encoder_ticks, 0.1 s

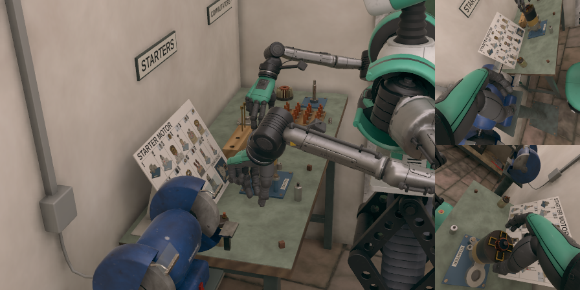R joints 24 57 -20 107 92 -81 -53, 412 -240 230, 1 0 -100, 18 98 1, 81, tips 15 -2 124, 24 95 126, 6 95 125, -10 40 66, -21 39 59. L joints 102 120 -90 130 116 -72 -41, 273 370 343, 0 -1 -100, -64 77 -1, 24, tips 15 -27 124, 23 -67 125, 6 -66 125, -10 -41 66, -21 -39 60. Torso joints 394. Base. Camera 2 1356 956, 30 -85 -44, -95 -31 -5
2317,2701,1824,3265,3097,1129,1446,81,15,-2,124,24,95,126,6,95,125,-10,40,66,-21,39,59,3207,3416,1022,3529,3368,1228,1576,24,15,-27,124,23,-67,125,6,-66,125,-10,-41,66,-21,-39,60,394,0,0,2048

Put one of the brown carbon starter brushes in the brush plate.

2317,2701,1824,3265,3097,1129,1446,79,15,-4,124,22,99,126,5,81,123,-10,40,65,-21,39,60,3207,3416,1022,3529,3368,1228,1577,25,15,-27,124,23,-67,125,6,-67,125,-10,-40,66,-21,-39,60,394,0,0,2048
